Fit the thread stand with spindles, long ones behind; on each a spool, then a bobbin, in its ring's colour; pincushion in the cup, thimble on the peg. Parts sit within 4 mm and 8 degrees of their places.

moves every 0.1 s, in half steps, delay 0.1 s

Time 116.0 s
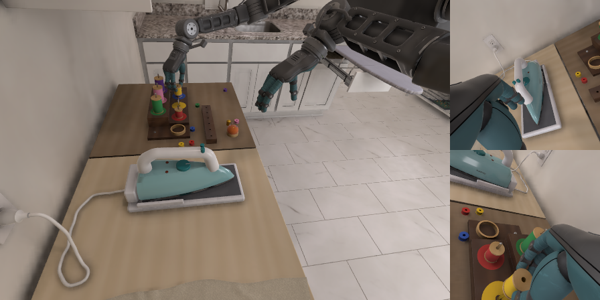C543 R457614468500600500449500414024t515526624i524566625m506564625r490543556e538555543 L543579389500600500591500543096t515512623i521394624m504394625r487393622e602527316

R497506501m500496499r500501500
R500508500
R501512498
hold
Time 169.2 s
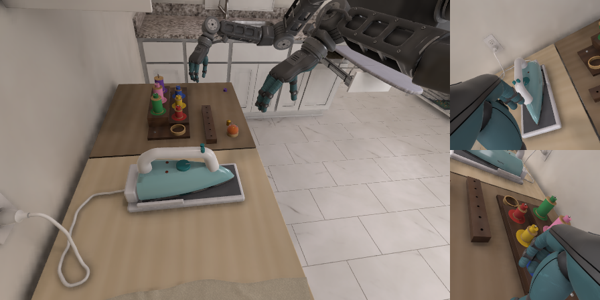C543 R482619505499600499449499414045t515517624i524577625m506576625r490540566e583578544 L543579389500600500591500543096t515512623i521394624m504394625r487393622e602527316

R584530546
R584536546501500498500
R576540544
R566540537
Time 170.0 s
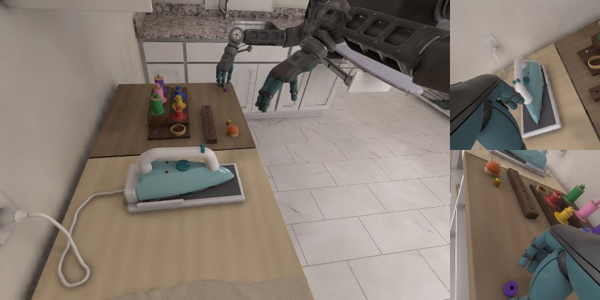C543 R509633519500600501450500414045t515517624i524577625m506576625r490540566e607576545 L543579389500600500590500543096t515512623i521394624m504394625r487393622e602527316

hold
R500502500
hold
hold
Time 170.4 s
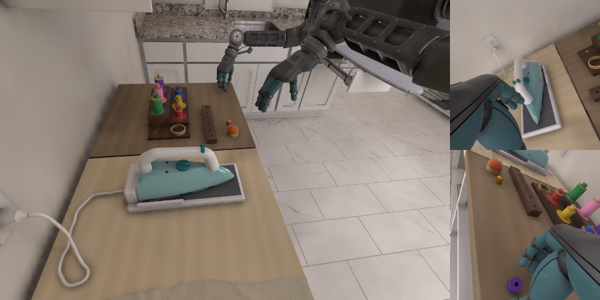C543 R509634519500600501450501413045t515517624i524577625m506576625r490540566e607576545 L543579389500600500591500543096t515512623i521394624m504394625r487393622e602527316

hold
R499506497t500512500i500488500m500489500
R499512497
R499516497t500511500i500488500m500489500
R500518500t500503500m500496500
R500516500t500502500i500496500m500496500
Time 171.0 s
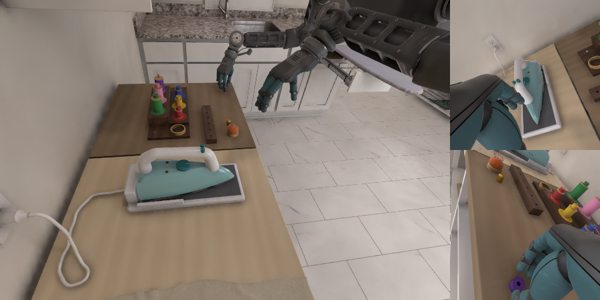C543 R509637519500600501450501413021t515529624i524564625m506564625r490540566e607576544 L543579389500600500591500543096t515512623i521394624m504394625r487393622e602527316

R500514500t500503500i500498500
Rt500501500m501500500
Rt500505499i499497499m500498499r500500499
Rt500502500i500499500m500499500
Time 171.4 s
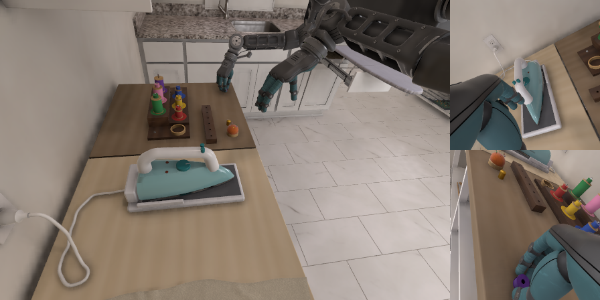C543 R509639519500600501450501413017t516530624i524561625m507562625r490540566e607577544 L543579389500600500591500543096t515512623i521394624m504394625r487393622e602527316

Rt500506498i500497499m500497499
Rt501509498i499495499m500496499r500500497
R498498499
R495488497r500500497
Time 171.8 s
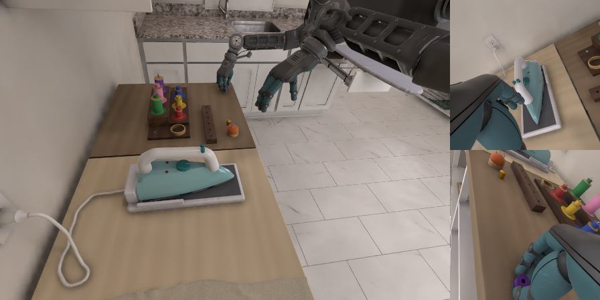C543 R509639519500600501450501413013t516532624i524560625m507561625r490540564e607577544 L543579389500600500591500543096t515512623i521394624m504394625r487393622e602527316

R487474494t500507498r500500497
R466458487t500505499i500497499m500497499
R444448476t500503499m500498499r500500497
R428442468t500502499i500498499r500501498
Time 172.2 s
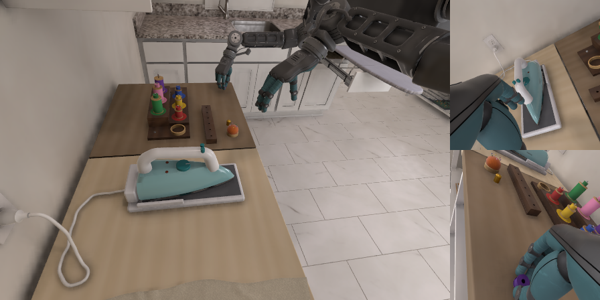C543 R504633517500600501450501414014t515532624i524560625m507561625r490540560e601577545 L543579389500600500590500543096t515512623i521394624m504394625r487393622e602527316

R423444465t500502500m500499500r500501500e421508499
R419448463t500502500i500499500r500501502
R416454461t501505499i500498500
R413454462t501504499
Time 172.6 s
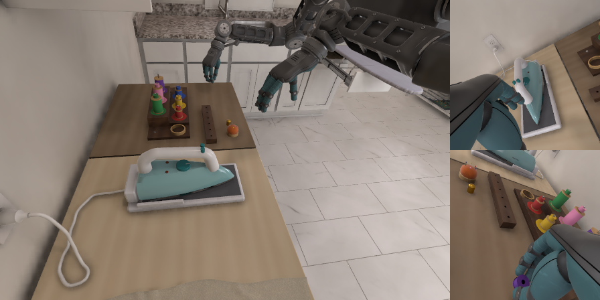C543 R488621509500600501450501414015t515531625i524560625m507561625r490541560e583578545 L543579389500600500590500543096t515512623i521394624m504394625r487393622e602527316

R413456462499500502500t500503499i499499499
R414458460t500501499
R414462460t500501500r500499501
R413464459i500499500r500499502
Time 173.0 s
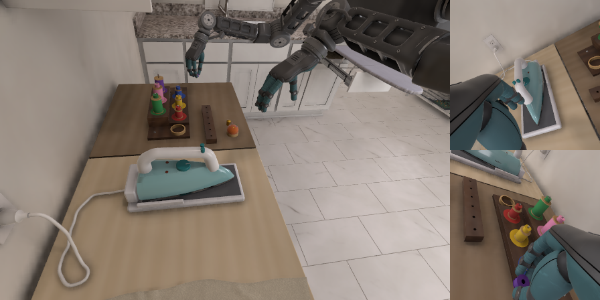C543 R469612501500600501450501414015t515531624i523560625m507561625r490541561e563575541 L543579389500600500590500543096t515512623i521394624m504394625r487393622e602527316

R411464458t501506499i500497500m500498499r500500501e410482455
R411466458t501507498r500501498e410478448
R412470456t501505498m500497499
R415478458t500503499m500498499
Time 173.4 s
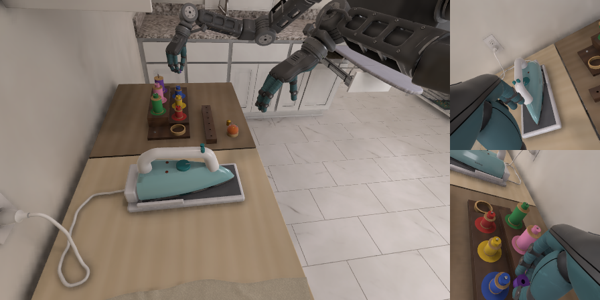C543 R450605493500600501449501414014t515532624i524560626m507561625r490541561e544570531 L543579389500600500590500543096t515512623i521394624m504394625r487393622e602527316

R420484461i500498499r500499500
R440494471t500502500r500499501
R462502482r500499502
R482510491t501504500
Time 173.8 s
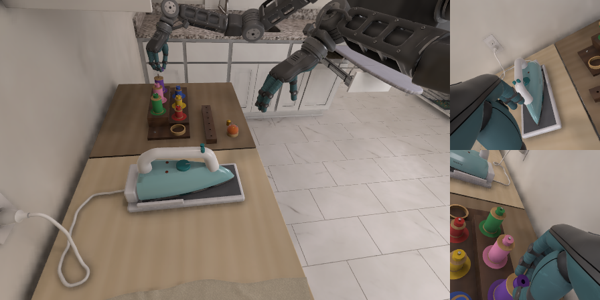C543 R436602487500600501449501414015t515531624i524560625m507561625r490541561e532564521 L543579389500600500590500543096t515512623i521394624m504394625r487393622e602527316

R492510498t501504499
Rm500499500
R500502500t500503499
Rt500502500r500500501
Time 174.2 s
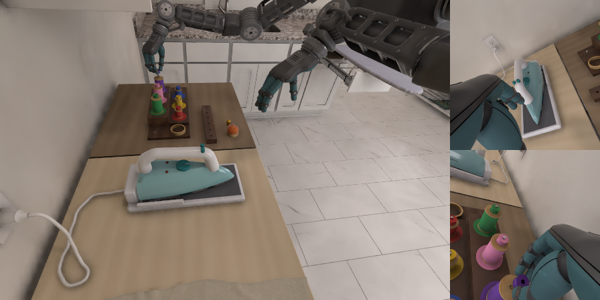C543 R434604486499600501449501414014t516531624i524560625m507561625r490540562e532563520 L543579389500600500591500543096t515512623i521394624m504394625r487393622e602527316

Ri499499500
Rr500500501
Rr500500501
Rt500502499
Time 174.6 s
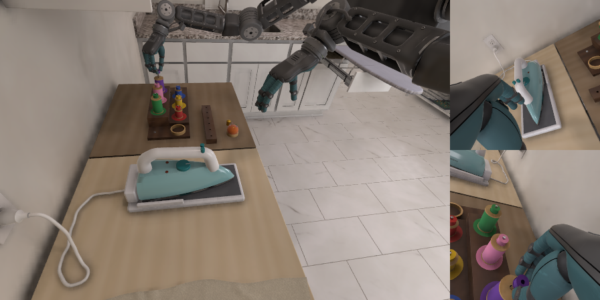C543 R434604486499600501449500414015t516531625i524560626m507561625r490540563e532563520 L543579389500600500590500543096t515512623i521394624m504394625r487393622e602527316

Rr500500501
R500500500501500498500i500499500m499500500
R499502497502500497500r500500501
R500502496502500497500
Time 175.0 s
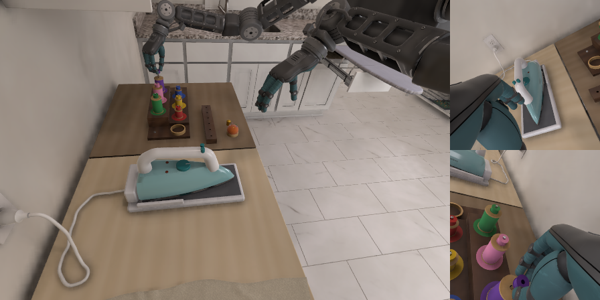C543 R434604486500600501449501414015t516531624i524560626m506561625r490540564e531563520 L543579389500600500590500543096t515512623i521394624m504394625r487393622e602527316

Rm500499500
R500504500
R500506500
R500508500
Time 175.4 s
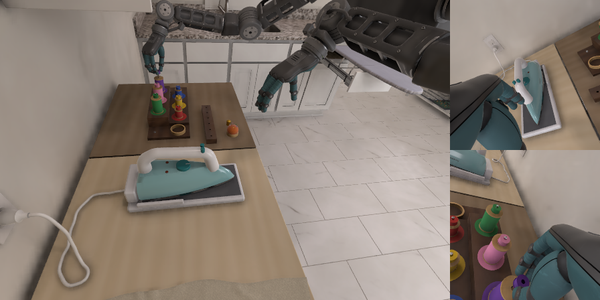C543 R434605486501600502449502414015t516531624i524560626m506561625r490540565e531563520 L543579389500600500590500543096t515512623i521394624m504394625r487393622e602527316

hold
Rt500501500
hold
hold
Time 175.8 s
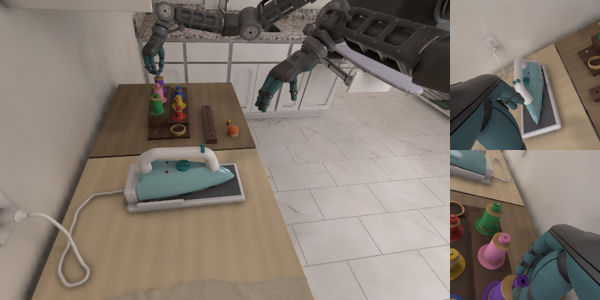C543 R434605486501600502449502414015t516531625i524560626m506561625r490540565e531563520 L543579389500600500591500543096t515512623i521394624m504394625r487393622e602527316

hold
R500504500t500503499i500498499
R500506500t500510497i499495498m500496498r500500499
R503512499t501517495i499492497m500493497r500500497
R507518500t502523492i498489496m500489495
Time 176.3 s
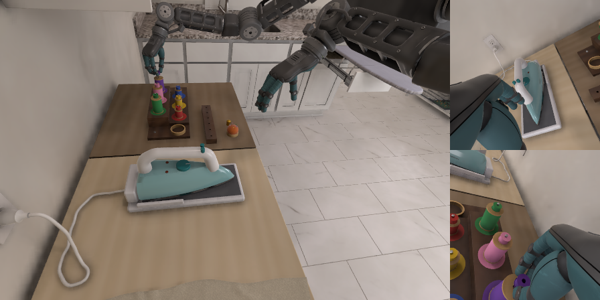C543 R434606486501600502449502414012t515532624i524559625m506560625r490540563e531563519 L543579389500600500591500543096t515512623i521394624m504394625r487393622e602527316

R507522500t503524491i498488496m500489495r500500497
R504524500r500500497
R503526499t502522492
R503526499t502521493r500501497
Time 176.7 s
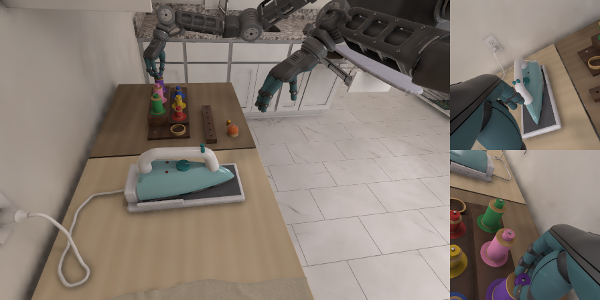C543 R434609486501600502449502414011t515533624i524559625m507560625r490541560e532564519 L543579389500600500590500543096t515512623i521394624m504394625r487393622e602527316

Rt502520493i498490496m499490496
Rt502516495i498493498m499493497r500501498
R504512500t502515495r500501498
R500504500
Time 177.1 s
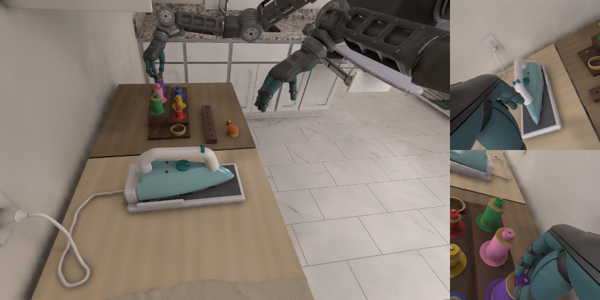C543 R434609485501600502449502414011t515533624i524558625m506560625r490542557e532564519 L542579389500600500591500543096t515512623i521394624m504394625r487393622e602527316

Rt502516495r500501499
R500504500
hold
hold
Rt501508498i499496499m500496499
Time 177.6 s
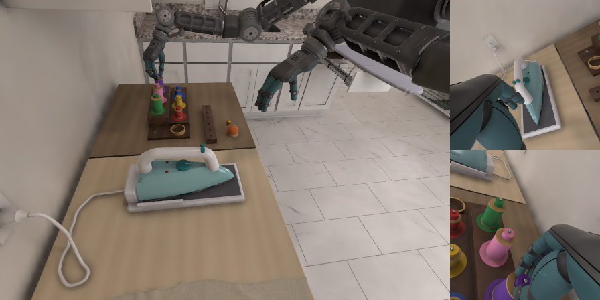C543 R434609485501600502449502414012t515533624i524558625m506560625r490543556e531564519 L543579389500600500591500543096t515512623i521394624m504394625r487393622e602527316

Rt500501500i501500500m500499500
Rt500498500i500502500m500502500
R502502501t500496500i500504500m500504500
R502494501t500495500i500508500m500506500r500499502
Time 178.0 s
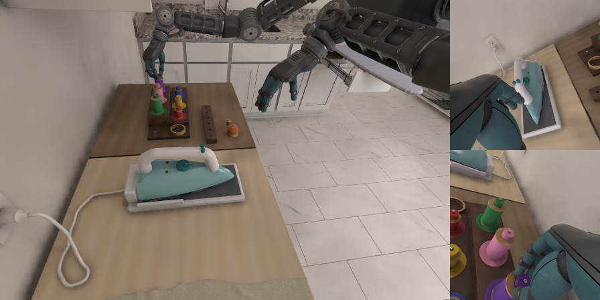C543 R434609485501600502449502414016t515530624i524560625m506562625r490543556e531564519 L543579389500600500591500543096t515512623i521394624m504394625r487393622e602527316

R501484503i500509500m500506500r500499505
R498476503t500499500i500505500m500503500r500499505
R498478503r500499506
R499486502i500499500r500499505
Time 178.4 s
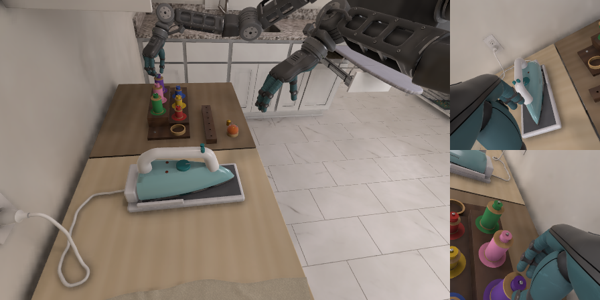C543 R434606486501600502449502414026t515527624i524568625m506567625r490541562e531563520 L543579389500600500591500543096t515512623i521394624m504394625r487393622e602527316

Rr500499504
hold
hold
Rt500505500i500496500m500496500
hold
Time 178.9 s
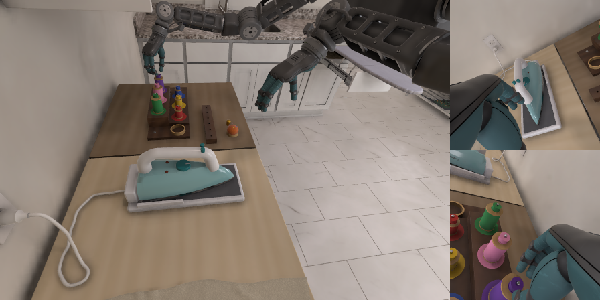C543 R434605486501600502449502414023t515528624i524566625m506566625r490540566e531563520 L543579389500600500590500543096t515512623i521394624m504394625r487393622e602527316

Rt500505500i500495500m500496500
Rt500505500i500495500m500496500
Rt500504500i500495500m500496500
Rt500504500i500495500m500496500
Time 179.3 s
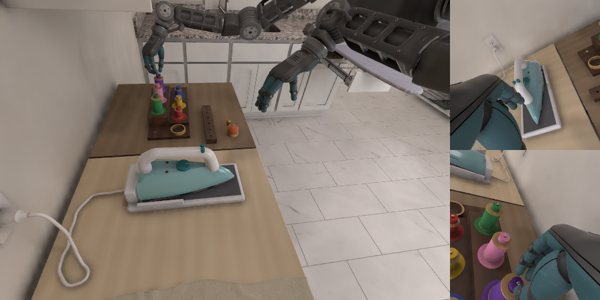C543 R434605486501600502449502414011t515534624i524559625m506561625r490540566e531563520 L543579389500600500590500543096t515512623i521394624m504394625r487393622e602527316

Rt500501500i500499500
R501502498t501506498i499497499m500498499
R504512500t500501500i500499500m500498500
R509522501t500505498i499497499m500498499
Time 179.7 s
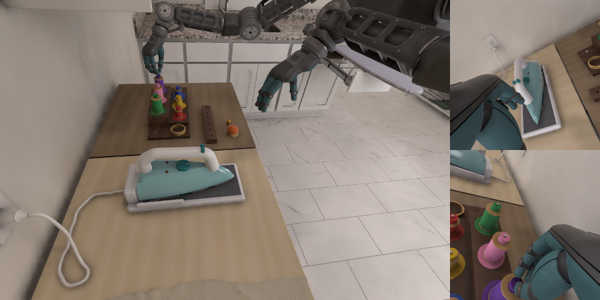C543 R434606486501600502449502414003t515539624i524556625m506558625r490540566e531563520 L543579389500600500590500543096t515512623i521394624m504394625r487393622e602527316

R509526501t501509497i499495498m500496498r500500497
R507528500501500498500t501510497
R507528500t501504499i500499500m500500501r500500497
R507522500t501504499m500501501r500500497
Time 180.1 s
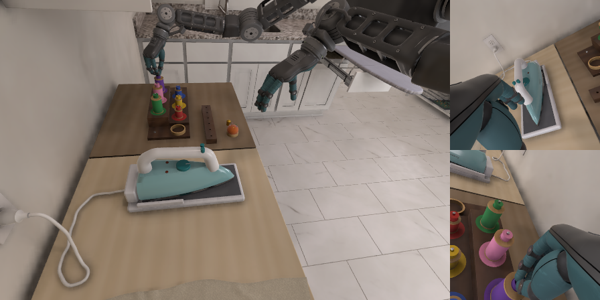C543 R434607486500600502449502414000t515541623i522550622m506554623r490540563e532564520 L542579389500600500591500543096t515512623i521394624m504394625r487393622e602527316

R503506499t501505499m500500501
R500492500t501506498i500502501r500500497
R498490499t501507498i500500501m500498500r500501497
Rt500501500i500501501m500499500
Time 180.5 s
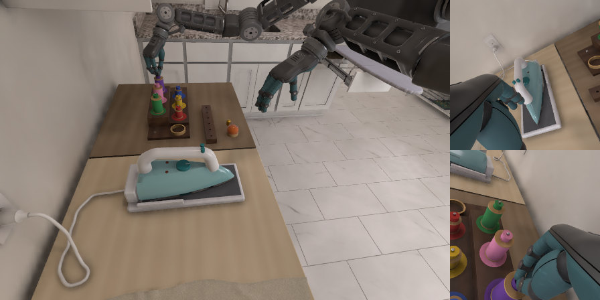C543 R434606486502600502449503414000t516545622i523552624m506554624r490541559e531563520 L543579389500600500590500543096t515512623i521394624m504394625r487393622e602527316

Rt499493503i501504502m500502502r500499506
R500498500t500493502r500499508
Rr500499506
Rr500500503
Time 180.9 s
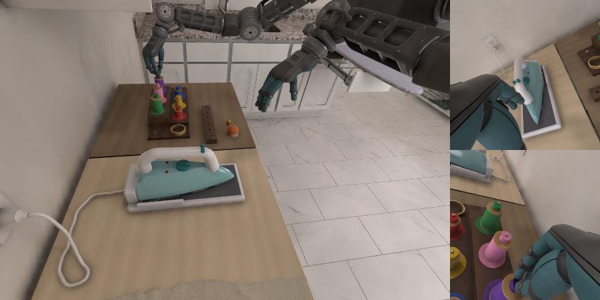C543 R434606486502600502449503414003t515538624i524556626m506556626r490540565e531563520 L543579389500600500591500543096t515512623i521394624m504394625r487393622e602527316

Rt500499500
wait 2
R508490495t500488500i500512500m500512500
R523480486t500477500i500524500m500524500
R549484469t500467500i500532500m500528500
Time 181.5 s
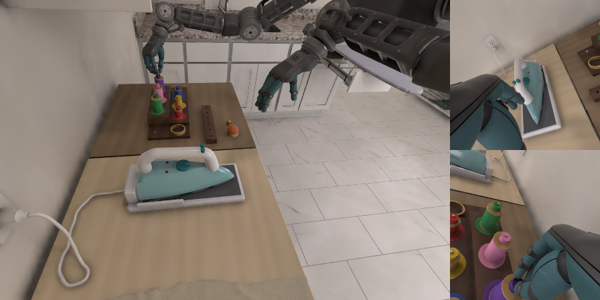C543 R435604485501600502449503414016t515532624i524562626m506562626r490540566e532564521 L543579389500600500590500543096t515512623i521394624m504394625r487393622e602527316

R576494452t500474500i500525500m500522500
R591506443i500514499m500515499
R593512439
R591518438
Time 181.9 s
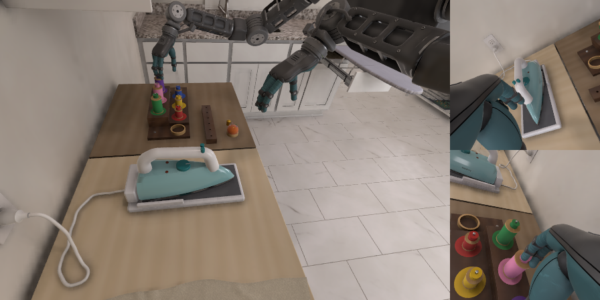C543 R451604475501600502449503414074t515502625i524592626m506590625r490540566e544573525 L543579389500600500591500543096t515512623i521394624m504394625r487393622e602527316

R591522438499500502500t500499500i500501500
R591524438e562538498
R591524438
R590526440
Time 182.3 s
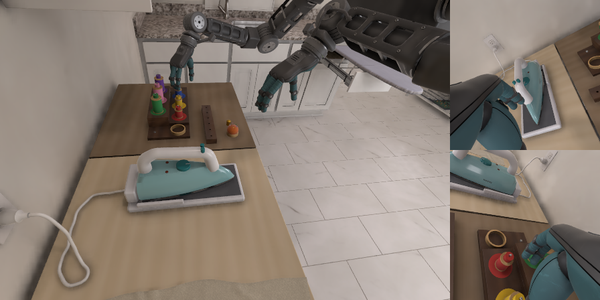C543 R470608461500600502449502414078t515500625i524593625m506593625r490540566e557581525 L543579389500600500590500543096t515512623i521394624m504394625r487393622e602527316

R590528440
R590530440
R588530439
R588530439497500501500
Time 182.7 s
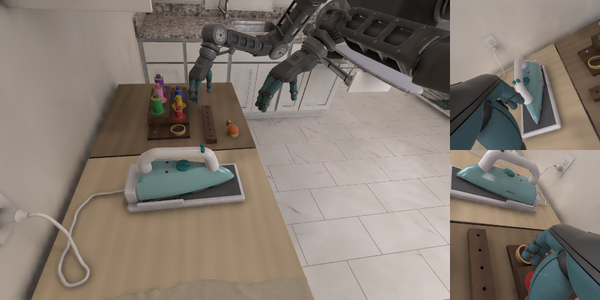C543 R489614448500600502449502414078t515500625i524593625m506593625r490540566e569586524 L543579389500600500590500543096t515512623i521394624m504394625r487393622e602527316

R590532440e561522481
R586534442e558520477
R580534445e553514478
R561528457
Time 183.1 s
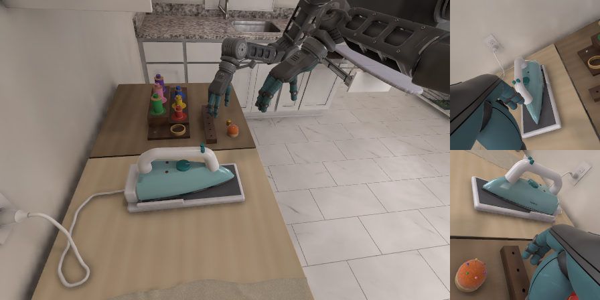C543 R508621435500600501449500414078t515500625i524593625m506593625r490540566e581590520 L543579389500600500590500543096t515512623i521394624m504394625r487393622e602527316

R543520472
R524514484
R512510491
hold
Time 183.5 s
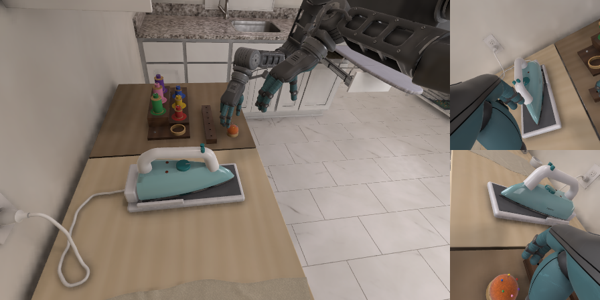C543 R516625430500600501450500414078t515500625i524593625m506593625r490540566e585590518 L543579389500600500591500543096t515512623i521394624m504394625r487393622e602527316

hold
hold
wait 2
R501508498t500504500i500495500m500495500
R504516498
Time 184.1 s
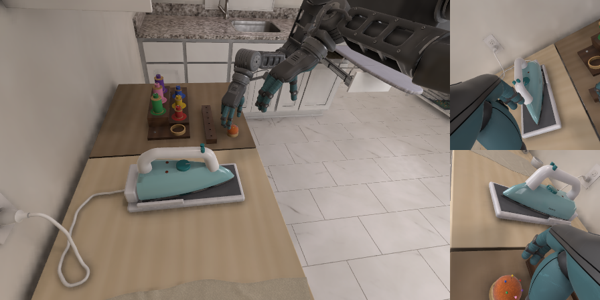C543 R516626430500600501450500414077t515500625i524593625m506592625r490540566e585590518 L543579389500600500591500543096t515512623i521394624m504394625r487393622e602527316

R504524498t500504500i500495500m500495500
R502528501t500504500i500495500m500495500
R502532501t500504500i500495500m500495500
R500530500t500504500i500495500m500495500
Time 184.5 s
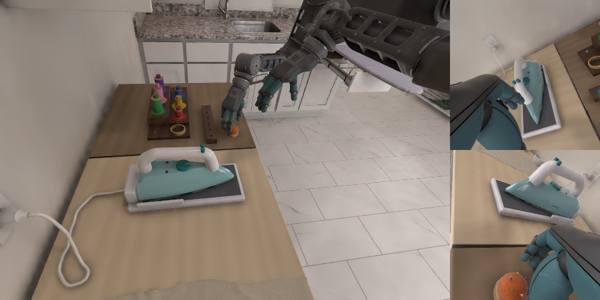C543 R517631429500600501450500414065t515506625i524586625m506585625r490540566e586590518 L543579389500600500590500543096t515512623i521394624m504394625r487393622e602527316

R500526500t500504500i500495500m500495500
R500520500t500504500i500495500m500495500
Rt500504500i500495500m500495500
Rt500504500i500495500m500495500
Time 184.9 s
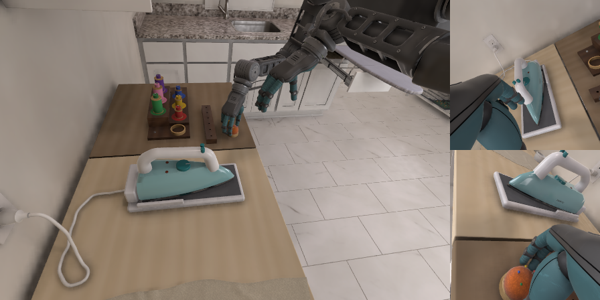C543 R517636429500600501450500414054t515510625i524580625m506579625r490540566e587591518 L543579389500600500590500543096t515512623i521394624m504394625r487393622e602527316

Rt500504500i500495500m500495500
Rt500504500i500495500m500496500
R500500500t500504500i500495500m500496500
R498498499t500505500i500495500m501496500
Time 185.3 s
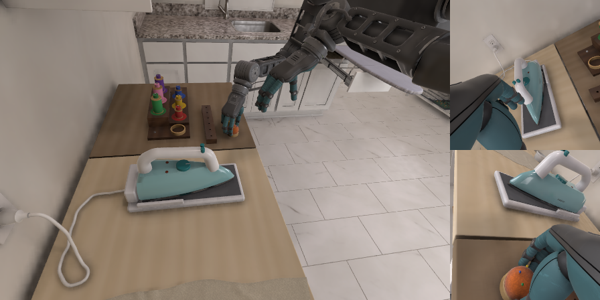C543 R517636429500600501450500414044t515515625i524574625m506574625r490540566e587591518 L543579389500600500591500543096t515512623i521394624m504394625r487393622e602527316

R496486500t500501500i500499500m501500500
R491472499t500507499i499498499m500499499r500501499
R471456499500502500500t501512498i499495499m500496499r500500497
R448450497500506500500t501516497i499493498m499493498
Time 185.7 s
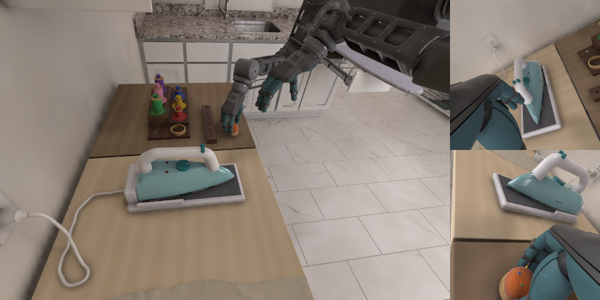C543 R516632429500600501450500414043t515516625i524573625m506573625r490540566e584591518 L543579389500600500591500543096t515512623i521394624m504394625r487393622e602527316

R421454495500508500500t501514498i499492499r500500497
R406468493500508500500t501515498i499490498m500492498r500500497e438500460
R396482494500508500500r500500497e435496456
R397492492500510500500i499491498r500500497
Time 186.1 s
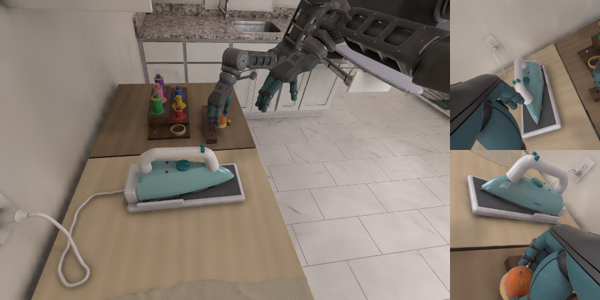C543 R498624428500600501445500417041t515516624i524572625m506572625r490540562e571590510 L543579389500600500590500543096t515512623i521394624m504394625r487393622e602527316

R395500493500510500500
R396506494499510502500i499492499r500501497
R401512494499508502500
R411516493502508501500
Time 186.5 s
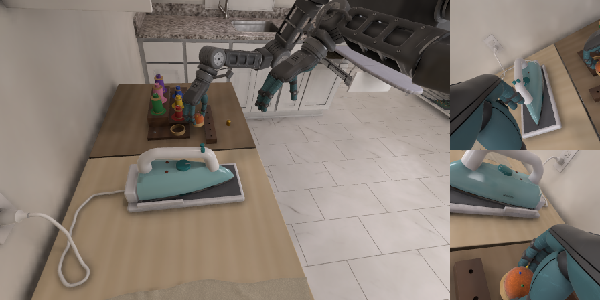C543 R476624427500600501439500421041t515516624i524572625m506572625r490541558e557586502 L543579389500600500590500543096t515512623i521394624m504394625r487393622e602527316

R431514494502506501500r500501498
R456512495499504502500
R478512498
R488510500r499501499
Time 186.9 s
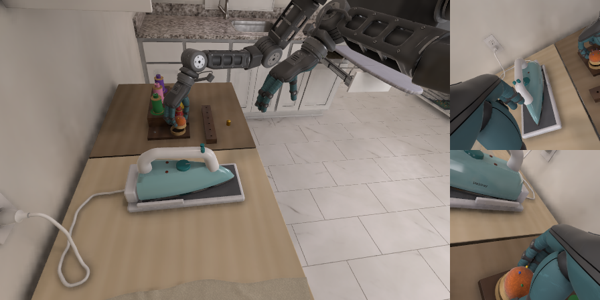C543 R463627426500600501436500423041t515516624i524572626m506572625r490542556e550583497 L543579389500600500591500543096t515512623i521394624m504394625r487393622e602527316

hold
hold
hold
hold
